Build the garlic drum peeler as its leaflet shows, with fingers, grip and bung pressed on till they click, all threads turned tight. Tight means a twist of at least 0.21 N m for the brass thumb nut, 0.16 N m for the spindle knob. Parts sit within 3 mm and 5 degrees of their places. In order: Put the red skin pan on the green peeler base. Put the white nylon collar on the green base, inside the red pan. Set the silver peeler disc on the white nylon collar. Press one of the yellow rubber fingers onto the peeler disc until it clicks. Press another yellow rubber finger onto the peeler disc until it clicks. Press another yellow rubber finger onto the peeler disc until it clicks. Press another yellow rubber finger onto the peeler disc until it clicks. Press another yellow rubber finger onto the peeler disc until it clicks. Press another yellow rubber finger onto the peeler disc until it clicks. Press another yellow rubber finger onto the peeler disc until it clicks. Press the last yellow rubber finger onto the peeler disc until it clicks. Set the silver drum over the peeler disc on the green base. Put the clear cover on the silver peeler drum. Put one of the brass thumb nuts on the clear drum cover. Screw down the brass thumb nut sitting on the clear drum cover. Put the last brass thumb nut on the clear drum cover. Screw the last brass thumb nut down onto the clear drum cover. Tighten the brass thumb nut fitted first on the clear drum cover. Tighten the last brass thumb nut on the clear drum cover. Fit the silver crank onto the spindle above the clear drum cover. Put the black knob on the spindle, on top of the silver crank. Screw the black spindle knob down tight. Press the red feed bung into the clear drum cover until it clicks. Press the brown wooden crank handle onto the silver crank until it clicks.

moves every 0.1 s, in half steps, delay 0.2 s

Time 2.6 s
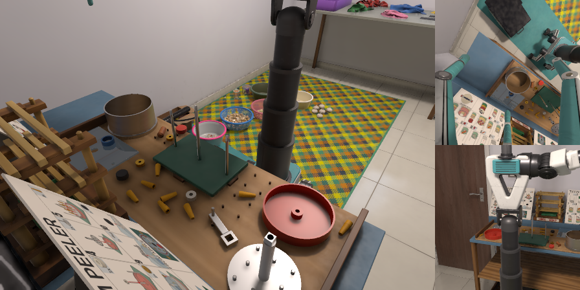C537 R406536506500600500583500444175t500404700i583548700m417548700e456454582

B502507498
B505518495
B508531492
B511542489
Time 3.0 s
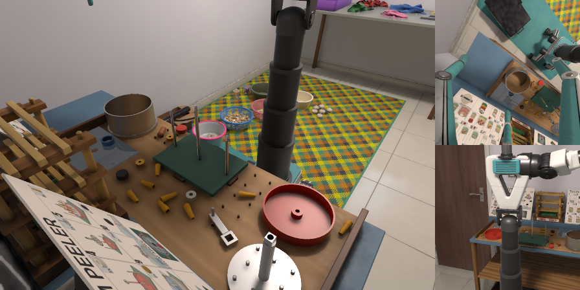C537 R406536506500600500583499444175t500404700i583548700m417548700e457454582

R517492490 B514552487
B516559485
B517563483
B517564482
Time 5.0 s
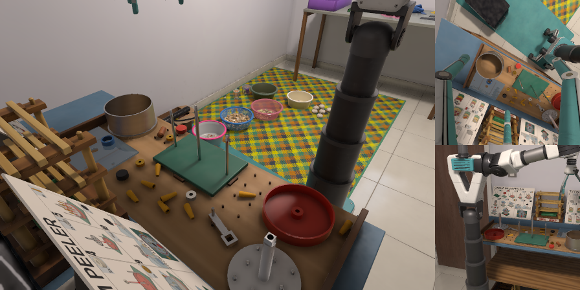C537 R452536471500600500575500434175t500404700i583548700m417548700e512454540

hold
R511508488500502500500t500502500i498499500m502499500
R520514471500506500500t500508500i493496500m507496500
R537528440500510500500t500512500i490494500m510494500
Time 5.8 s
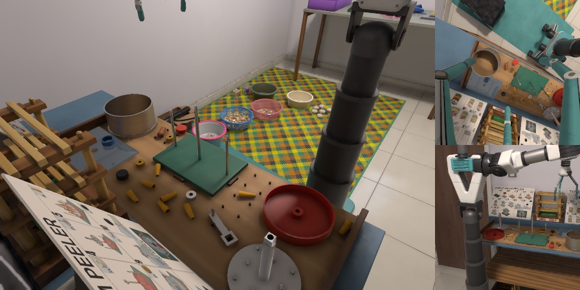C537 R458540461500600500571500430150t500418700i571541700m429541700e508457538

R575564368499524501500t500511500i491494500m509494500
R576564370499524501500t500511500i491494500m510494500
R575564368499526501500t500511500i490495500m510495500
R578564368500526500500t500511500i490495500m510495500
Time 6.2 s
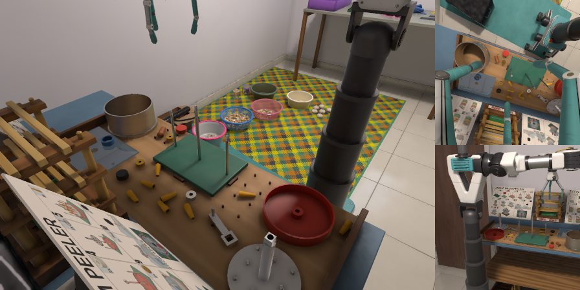C537 R469551440500600501561500421121t500434700i559533700m441533700e496471529

R576564370500524500500t500511500i490495500m510494500e455638384
R573560375500524500500t500511500i490494500m510494500e466616385
R567554386499522501500t500512500i490494500m510494500e479598390
R556544409499518501500t500512500i490494500m510494500
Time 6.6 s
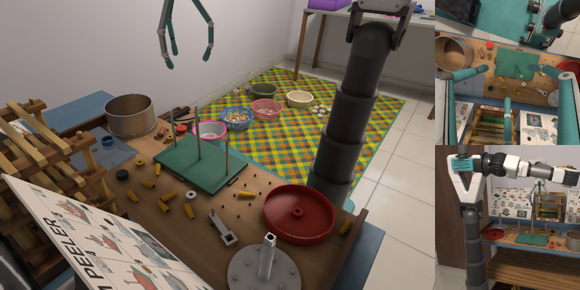C537 R481561419500600501549500413091t500449700i546527700m455526700e486497511

R542532436499512501500t500501500i498499500m502499500
R525518464t500512498i484491497m516491497
Rt500503500i498499500m502499500
Rt500507499i492495499m508495499
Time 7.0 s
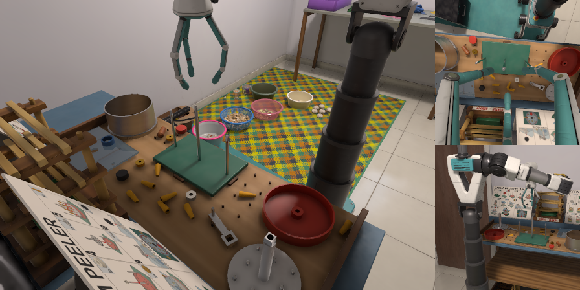C537 R490568404500600500540500408070t500459700i536521700m464521700e483512494

R503502500t500497501i503502501m496502501
hold
hold
hold
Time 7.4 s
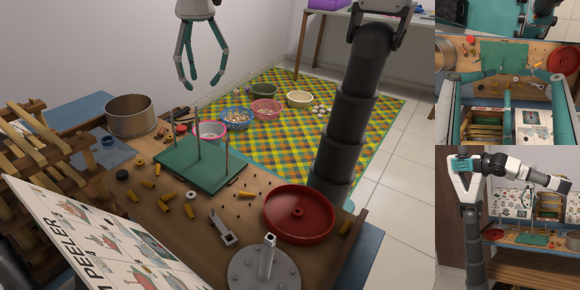C537 R490568403500600500540500408055t500465699i529517699m471517699e483513492

hold
R506502500
R507502499
hold
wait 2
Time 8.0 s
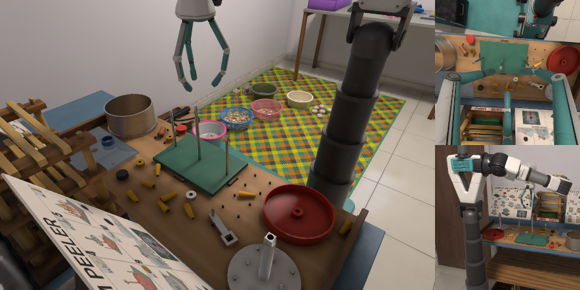C537 R490569403500600500540500408059t500464700i531518699m468518699e483513492

R511510488501502499500t500503500i498498500m502499500
R521524473503504497500t500509500i493496500m507496500
R540548443503506495500t500513500i490494500m510494500
R555568418506508492500t500512500i490494500m510494500e502542412
R568584396508512490500t500506500i496498500m504498500e507548389
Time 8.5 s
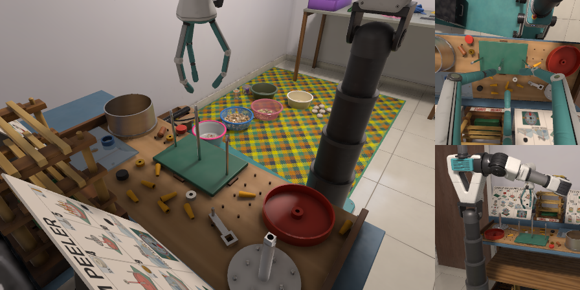C537 R492570401500600500539500408052t500468700i528516699m471517699e483515490

R574594385509512492500i497498500m504498500e515552376
R579598381509514492500t500507498i492495498m508495498
R581600381509514492500t500501500i498499500m501499500
R580600382509514492500t500498500m499501500
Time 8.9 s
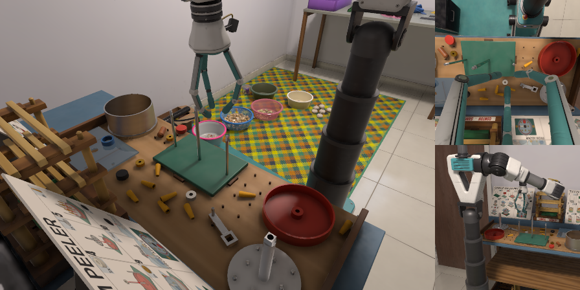C537 R501582386506600505534502406031t500479700i519511699m480511699e485524472

R580600382509512492500m498502501
R580600382509512492500
R580600382508514490500
R577596385509514492500
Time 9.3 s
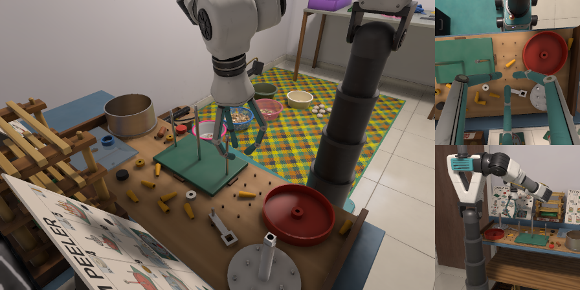C537 R514599367512599510527507404027t500480699i517510699m482510699e493535450

R572590395507512493500
R558572415506508495500
R543552440503506497500
R523530466
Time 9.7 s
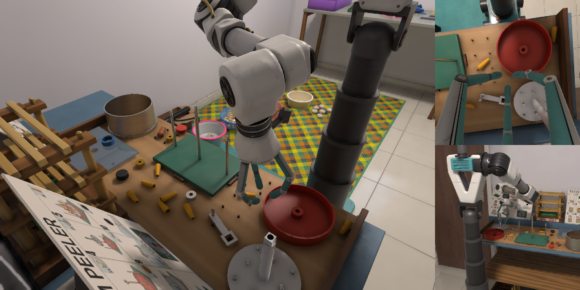C537 R527614348518597515520512403028t500479699i517510699m483510699e506540429

hold
hold
hold
hold
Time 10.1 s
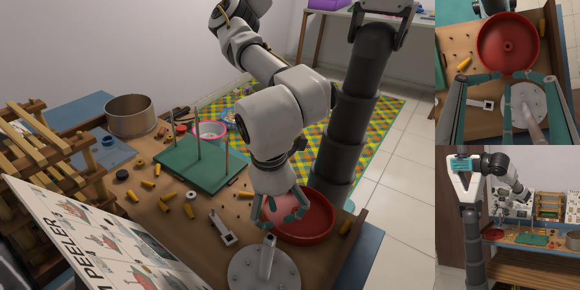C537 R532621340520597517518513402028t500479699i517510699m483510699e513541420

R504508502
R505516503
R507532505
R507544505
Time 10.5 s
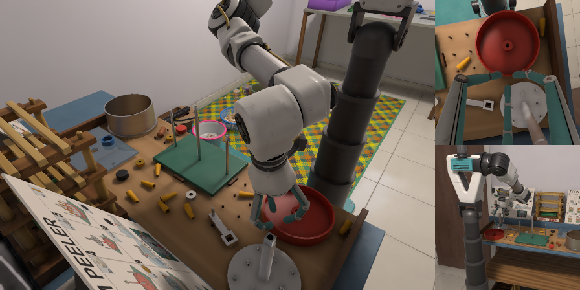C537 R532621340520597516518513402028t500479699i517510699m483510699e513541420

R508552506
R508550506
R508538503
R506524500t500502500i498499500m502498500
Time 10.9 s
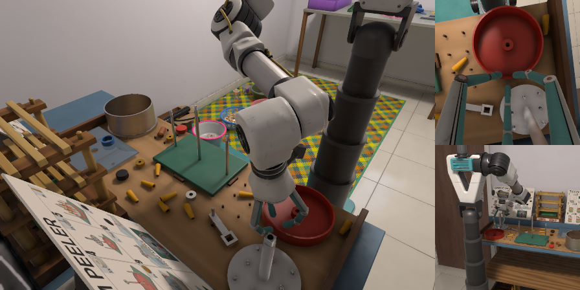C537 R533627341520597516518513402028t500479699i517510699m483510699e515543420

Rt500504500i496498500m504497500
R503506500t500504500i496498500
Rt500504500i496498500m504498500
Rt500504500i496498500m504498500
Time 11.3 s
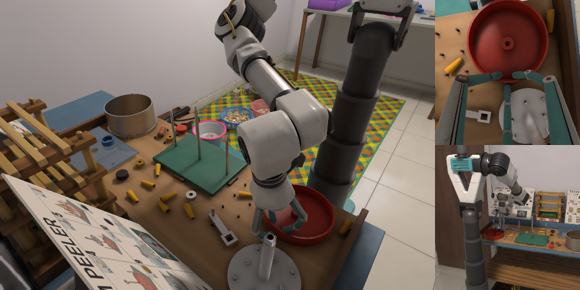C537 R534632342520597516518513402023t500482699i515509699m485509699e517544420

Rt500504500i496498500m504498500
Rt500504500i496497500m504498500
Rt500504500i496497500m504498500
Rt500504500i496497500m500499500
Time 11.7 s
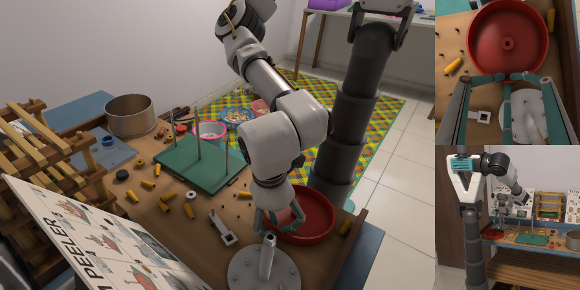C537 R534632342520597516518513402012t500487699i510506699m490506699e517544420

Rt500504500i496498500
Rt500505500i495498500
Rt500505500
Rt500503499i495497498m506497498
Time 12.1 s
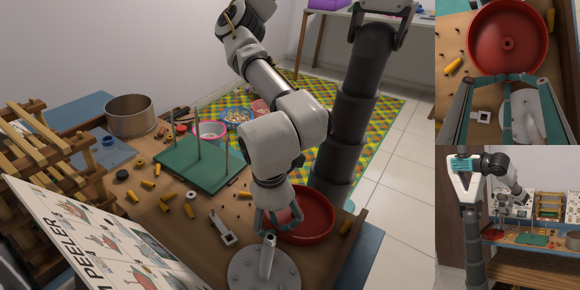C537 R534632342520597516518513402005t500492699i506503700m490505700e517544420

Rt500511495i484491492m517491493
Rt500520490i474485485m526485487
Rt500518492i476486487m524486488
hold
R503498500
R503494500
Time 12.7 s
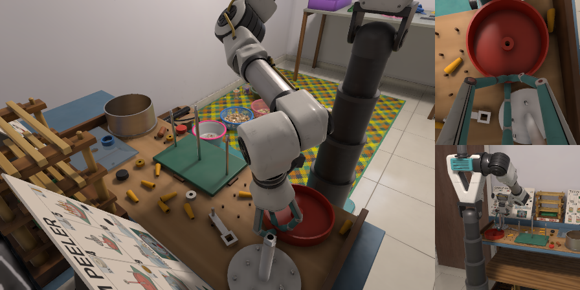C537 R534632342520597516518513402000t500496698i504502699m492505699e517544420

R501482501
R498468504
R491450516
R481430533
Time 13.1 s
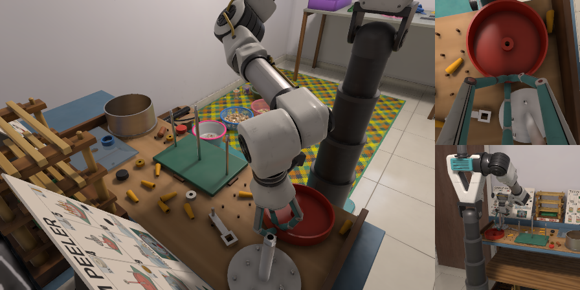C537 R534631342520597516518513402000t500496698i504502699m492505699e516544420

R466412555500500500500t500520491i473485485m526484487e433478560
R452396573t500522490i470483483m530482485e422470578
R443386586499500501500t500525488i467481480m532481482
R438382593e414448590
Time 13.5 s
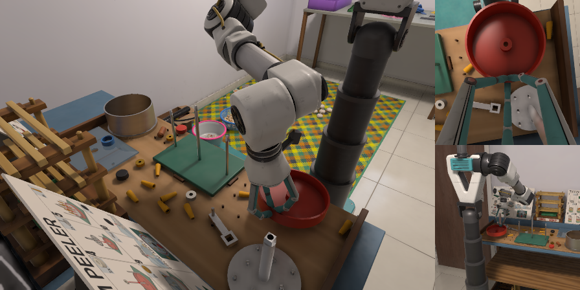C537 R530619347519597515518512402000t500496698i504502699m492505699e510543426

R438380596500500503500e406424590
R438380596e402400588
R438382596e413400589
R437384594500500500500e423392591
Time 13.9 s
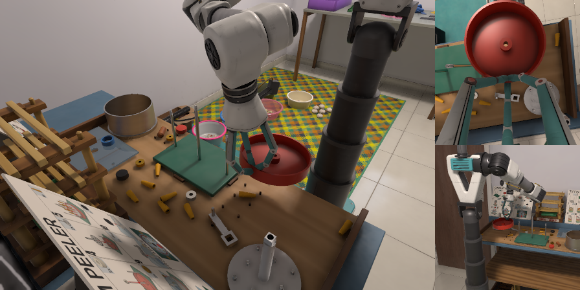C537 R519600362518598513517510402000t500496698i504502699m493505698e496536442

R427398590501500499500e439402590
R412420582e453414585
R393450572e469436576
R371476563504500496500e480452564
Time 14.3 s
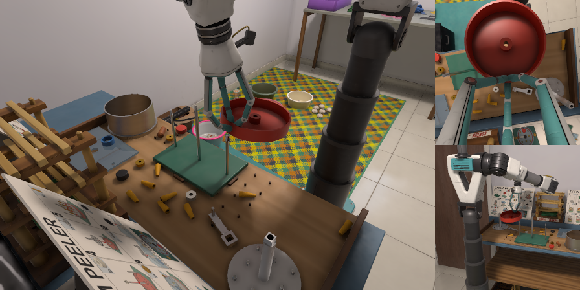C537 R508582377517598513517510402000t500496698i504502699m493505698e483520457

R362494556504500496500
R361502552506500495500
R380504543
R409504533
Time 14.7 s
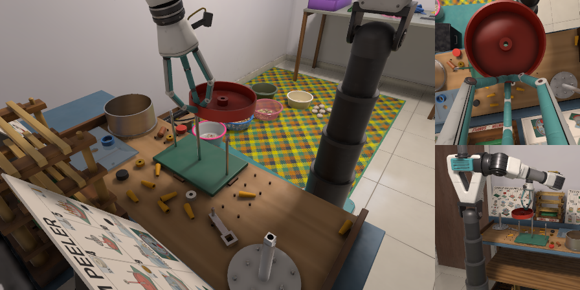C537 R487577388519597514517511402000t500496698i504502699m493505698e479511468

R444502521503500500500
hold
hold
hold
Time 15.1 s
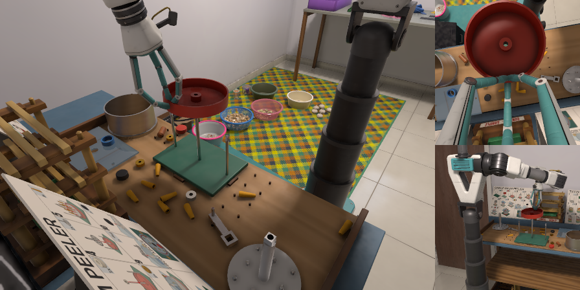C537 R472578393521597516517512402000t500496698i504502699m493505698e478508472

R503500500
hold
R503502500
R503504500499500499500
R504506499500500497500
R504510499500500494500
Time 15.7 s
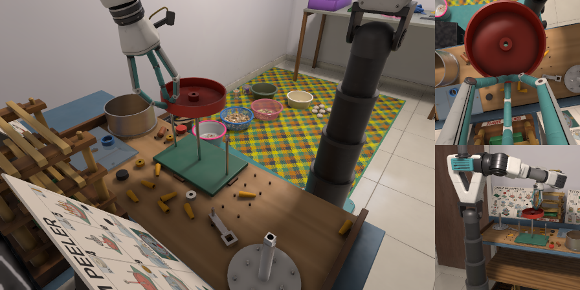C537 R471578394520597516517513402000t500496698i504502699m493505698e478508471

R504514496500500494500
R504520496500500494500
R503522497499500496500
R504520499
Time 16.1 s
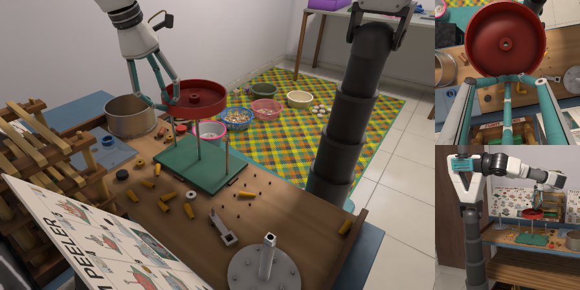C537 R471580393523596516518512402000t500496698i504502699m493505698e478509471

R503518500
hold
hold
hold
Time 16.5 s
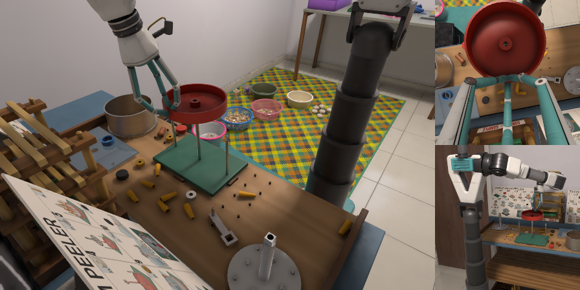C537 R472583393524596516518511402000t500496698i504502699m493505698e479510471

hold
R503506500501500499500
R503512500
R504524502
R504538502
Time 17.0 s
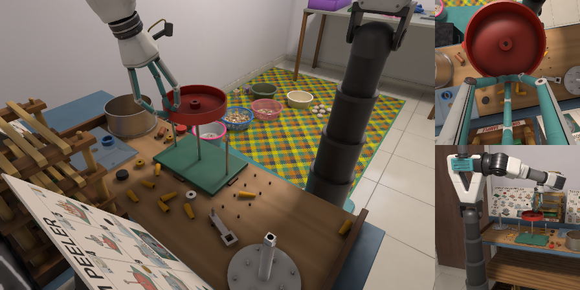C537 R471584393524596516518511402000t500496698i504502699m493505698e479511470

R504560502
R503580500
R503604500
R504622499e515538481
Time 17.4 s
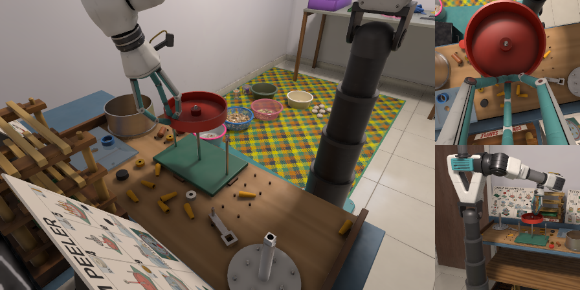C537 R472590393525596516518512402000t500496698i504502699m493505698e480513470

R503634500
R503636500
R501624501
R504606502
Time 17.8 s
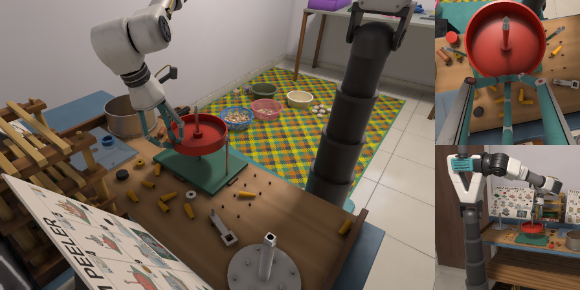C537 R472610393525595516518512402000t500496698i504502699m493505698e482520467

R504574502
R504546502t500518492i475485486m524485488
R503522500t500506498i491495496m509495497
Rt500499500i500501500m499500500
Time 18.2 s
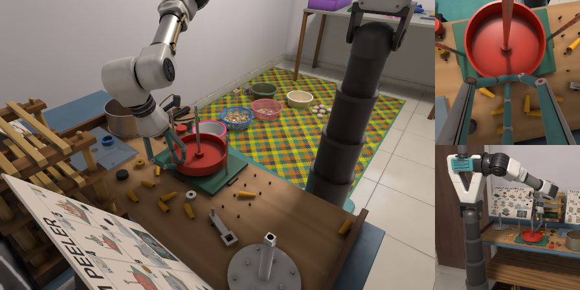C537 R472627393525595516518512402000t500496698i504502699m493505698e486527462

Rt500499500i501501500m499501500
Rt500499500i501501500m499501500
Rt500499500i501501500m499501500
Rt500494500i505503500m496502500
Rt500488500i510506499m491505500
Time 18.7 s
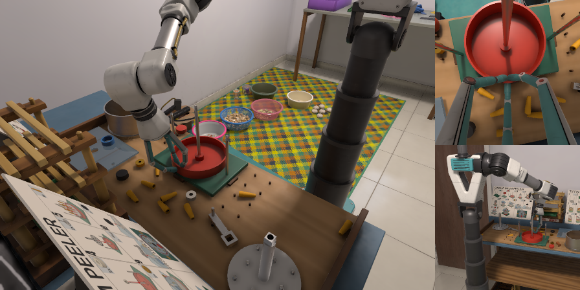C537 R472628393525596516518512402004t500494699i506503700m490506699e487528462

Ri509505500m493504501
Rt500495501i505503500m498501501
Rm502499500
R503496500
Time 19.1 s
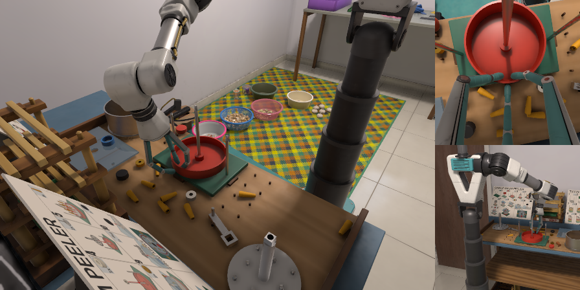C537 R472629393525596516518512402024t500482699i515508699m483511699e487528462

R503490500m501499500
R503480497
R506470495500500503500
R517466477500496508500t500494500i505503500m495503500
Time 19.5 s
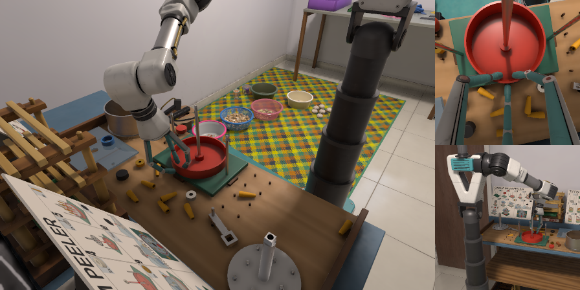C537 R472628393525596516518512402024t500482700i516509699m484510699e487528462

R529472452498492515500t500491500i508505500m492504500
R548484422497486524500i506504500m493504500
R559496398496482531500e513510440
R561504397496482531500
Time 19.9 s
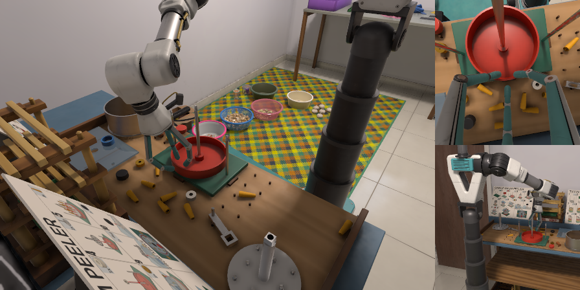C537 R473623390521596516519512403035t500476700i521512699m480512700e486527462

R550506415494486527500
R534506445496490517500
R517504474498496510500
R508502490
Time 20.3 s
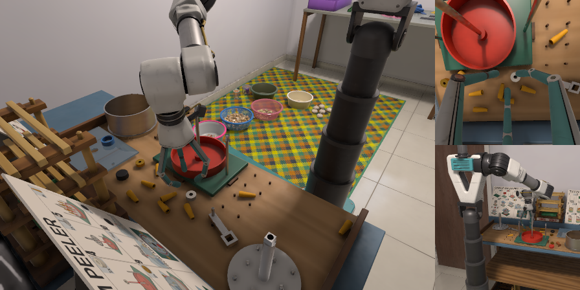C537 R481623374504599515526514404042t500473700i523514699m476514700e489529452

hold
hold
R503508500
R503518503
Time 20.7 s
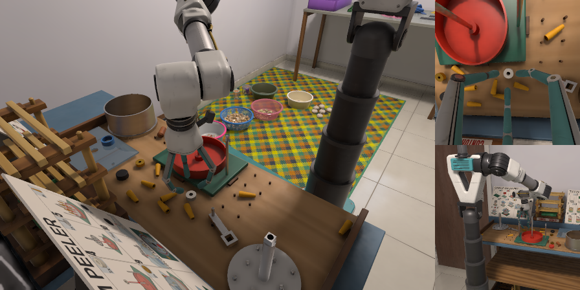C537 R482623371499599514527514405042t500473700i523514699m476514700e490530449

R503534503
R504546504499498501500
R503550503
R503548503
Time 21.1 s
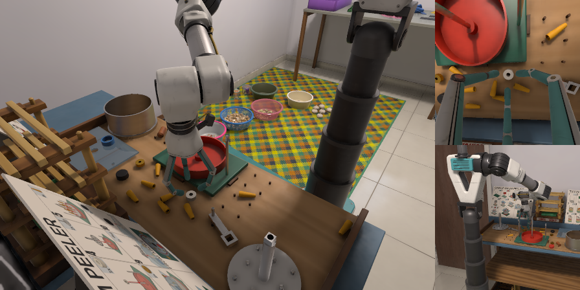C537 R482627371499599514527514405042t500473700i523514699m476514700e491531449

R501536501
R503524503t500503500i498498500m503498500
R503512500t500509500i493496500m508496500
R503506500t500512500i490494500m511494500
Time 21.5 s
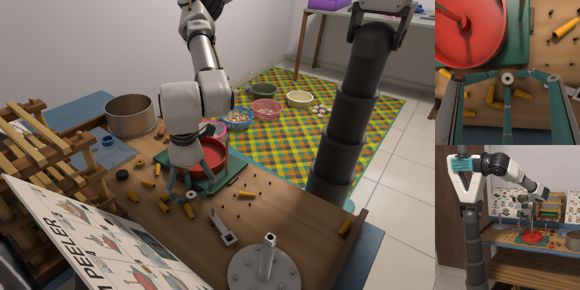C537 R482634371499599514528513405042t500473700i523514699m476514700e493534448

Rt500502499i497498499m503498499
Rt500506498i492495497m509495497
Rt500512496i486492495m514492495
Rt500514496i483491494m517490494
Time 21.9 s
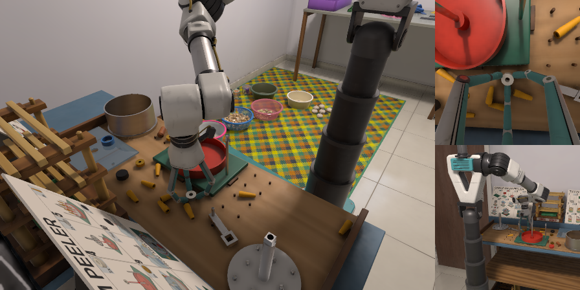C537 R482635371499599514528513405025t500481699i517509699m483509699e493534448

Ri484491494
hold
Ri485490494
hold
hold
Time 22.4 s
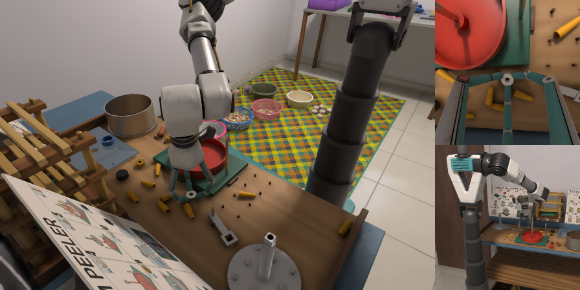C537 R482635371499599514528513405021t500483699i515509698m485509699e493535448

R503496500
R501490501
R501476501
R503464506
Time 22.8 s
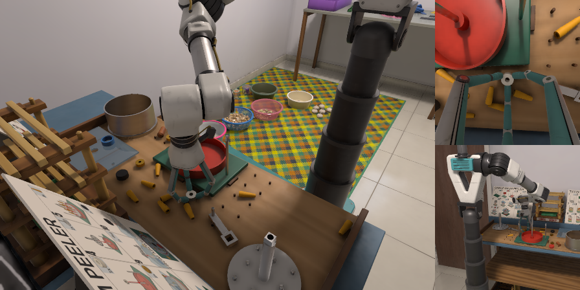C537 R482635371499599514528513405021t500483699i515509698m486509699e493535448

R503442516499500499500
R504422529497500500500
R506400543494500500500e458450573
R508382557493500498500
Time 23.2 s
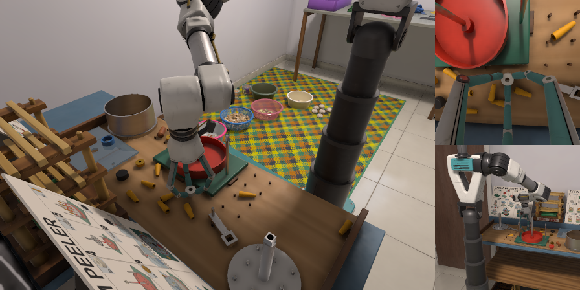C537 R482630372499599513528513405021t500483699i515509698m486509699e491533450

R508372566493502498500
R510368571493502498500
R509370578493500498500
R508374584490500498500
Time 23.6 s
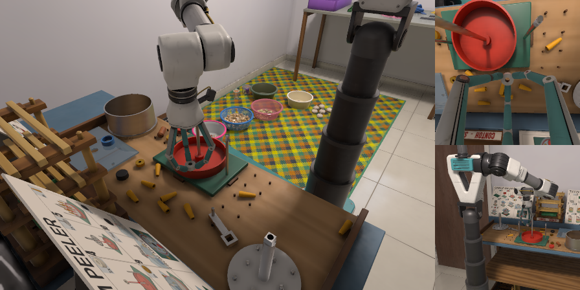C537 R483612380499600509528509404021t500483699i515509698m486509699e485525464

R505386589490500498500m515489494
R502402589492500497500
R502426574495500497500
R503450554496500498500
